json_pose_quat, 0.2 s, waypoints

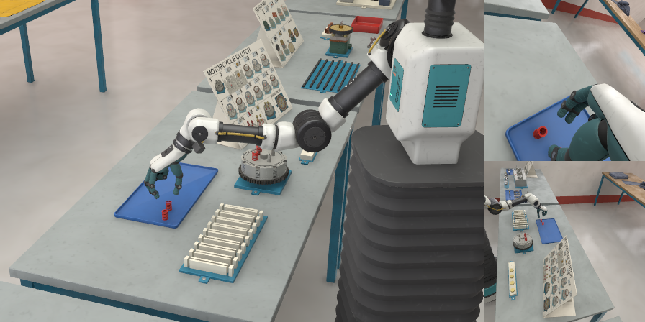R 646 -178 88, -1 2 -100, 98 19 -1, 40, tips 15 19 124, 24 74 125, 7 74 125, -10 40 66, -21 39 59. Base. Camera 517 1468 1054, -5 -88 -47, -100 5 1
{"arm": {"position": [0.646, -0.178, 0.088], "rotation": [0.013, -0.637, -0.770, -0.005], "gripper": 0.040, "thumb": [0.015, 0.019, 0.124], "index": [0.024, 0.074, 0.125], "middle": [0.007, 0.074, 0.125], "ring": [-0.010, 0.040, 0.066], "little": [-0.021, 0.039, 0.059]}, "base": [0.000, 0.000, 0.000]}

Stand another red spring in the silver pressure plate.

{"arm": {"position": [0.650, -0.177, 0.077], "rotation": [0.001, -0.677, -0.736, 0.002]}, "base": [0.000, 0.001, 0.000]}
